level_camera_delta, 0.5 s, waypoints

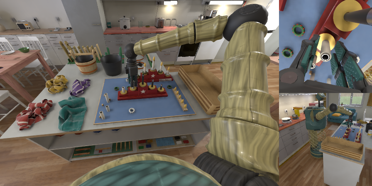R -50 452 596, 0 100 0, 37 0 -93, 36. Base. Head -20 43. Camera 592, 0 68 73, 100 0 0

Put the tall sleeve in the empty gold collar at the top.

R495470498500500500499 B500500500 E504500
